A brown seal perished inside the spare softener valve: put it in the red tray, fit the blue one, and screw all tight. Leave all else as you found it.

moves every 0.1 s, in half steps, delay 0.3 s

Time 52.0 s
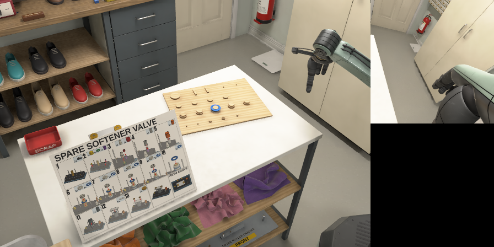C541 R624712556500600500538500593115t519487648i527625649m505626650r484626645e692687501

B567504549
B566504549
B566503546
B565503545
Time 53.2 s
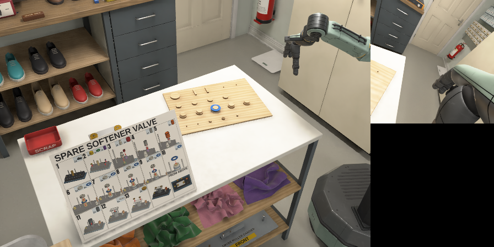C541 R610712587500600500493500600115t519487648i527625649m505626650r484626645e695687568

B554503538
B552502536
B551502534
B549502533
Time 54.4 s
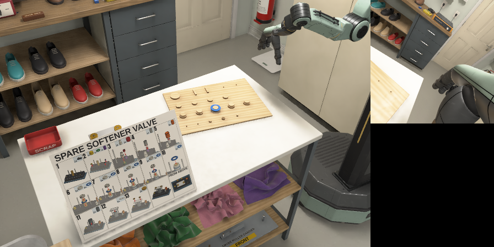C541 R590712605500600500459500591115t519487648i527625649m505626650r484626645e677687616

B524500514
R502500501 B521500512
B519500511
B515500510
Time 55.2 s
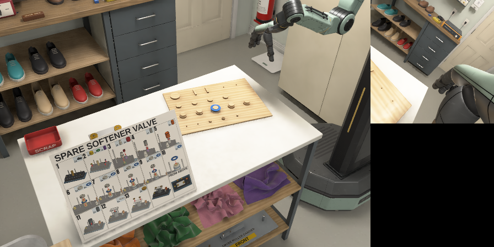C541 R582712611500600500450500586115t519487648i527625649m505626650r484626645e668687631

B505500503
B514500502
B524500500
B534500498
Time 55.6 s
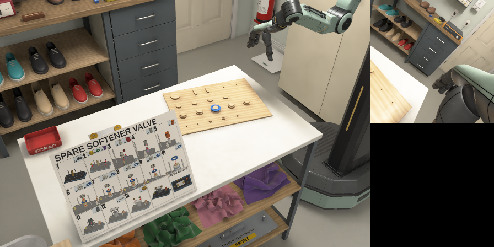C541 R581712611500600500449500586115t519487648i527625649m505626650r484626645e667687632

B543500497
B549500497
B553499497
B556499498
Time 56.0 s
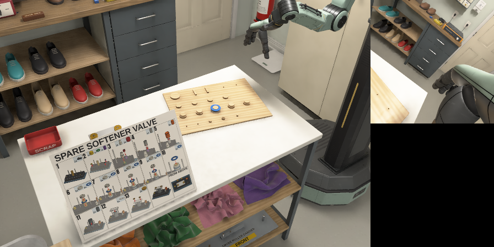C541 R576712618500600500448500585115t519487648i527625649m505626650r484626645e661687640

B557500500
B557500501
B553499499
B547499499
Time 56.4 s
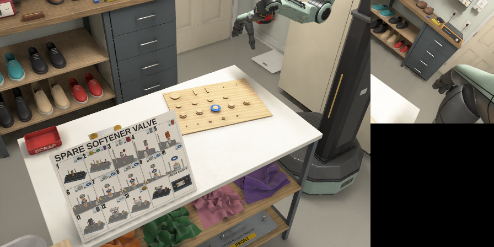C541 R564712639500600500448500586115t519487648i527625649m505626650r484626645e649687661

B539500502
B531500502
B521500500
B511500500
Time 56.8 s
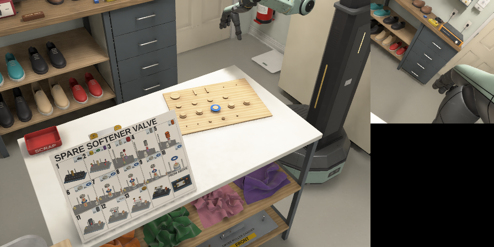C541 R551713660500600500449500586115t519487648i527625649m505626650r484626645e637687681

hold
hold
hold
hold
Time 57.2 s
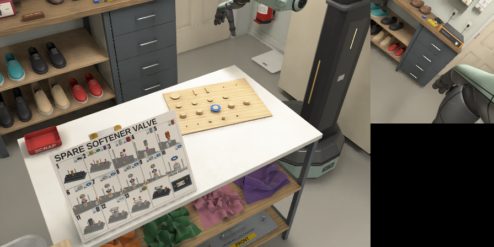C541 R546713668500600500448500586115t519487648i527625649m505626650r484626645e632687689

hold
hold
B503500502
B507500506
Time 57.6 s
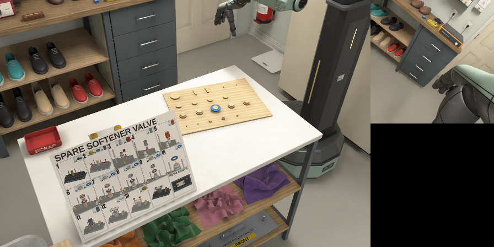C541 R547712668500600500448500586115t519487648i527625649m505626650r484626645e632687689

B511500511
B515500516
B519500520
B523500523
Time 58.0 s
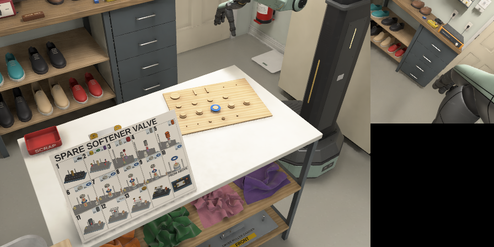C541 R546712667500600500447500585115t519487648i527625649m505626650r484626645e631687691

R501500498 B527501528
B531501533
B535501535
B539501538
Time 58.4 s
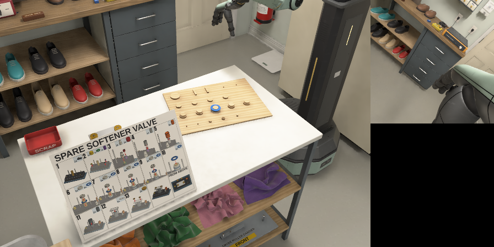C541 R544712667500600500443500582115t519487648i527625649m505626650r484626645e627687694

B542502543
B545502547
B548502548
R498500499 B551502551
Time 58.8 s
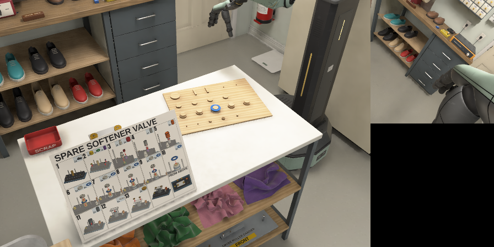C541 R540712664500600500434500575115t519487648i527625649m505626650r484626645e620687701

B554503555
B556503558
R500500500 B558503559
B560504561
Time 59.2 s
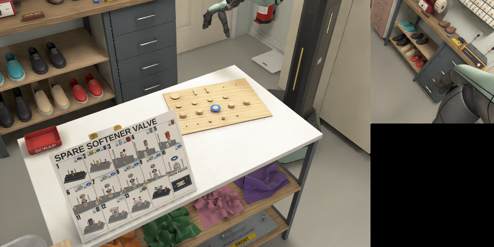C541 R534712660500600500423500564115t519487648i527625649m505626650r484626645e608687709

B561504563
B563504563
B564504564
B565504566
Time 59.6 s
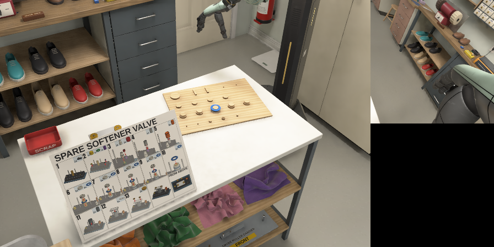C541 R529712655500600500412500548115t519487648i527625649m505626650r484626645e592687716

B565504566
B566505567
B565505567
B565504565
